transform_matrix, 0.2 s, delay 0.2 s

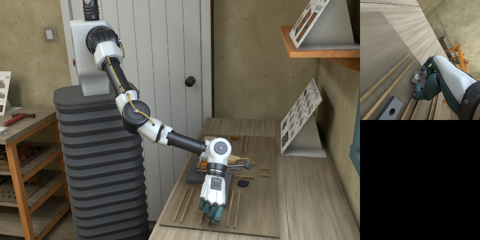R 236 -690 814, -20 10 -98, -35 -94 -2, 25, tips 16 19 107, 17 74 107, 6 44 65, -10 41 58, -21 41 53. Base. Camera -143 -1591 1486, 28 90 -32, 95 -31 -4
matrix: 0.915 -0.352 -0.197 0.236 -0.339 -0.936 0.099 -0.690 -0.219 -0.024 -0.975 0.814; gripper: 0.025; thumb: 0.016 0.019 0.107; index: 0.017 0.074 0.107; middle: 0.006 0.044 0.065; ring: -0.010 0.041 0.058; little: -0.021 0.041 0.053
base: 0.000 0.000 0.000

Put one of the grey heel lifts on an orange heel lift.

matrix: 0.915 -0.352 -0.197 0.236 -0.339 -0.936 0.099 -0.690 -0.219 -0.024 -0.975 0.821; gripper: 0.010; thumb: 0.016 0.024 0.105; index: 0.017 0.068 0.106; middle: 0.006 0.045 0.063; ring: -0.010 0.042 0.056; little: -0.021 0.042 0.051
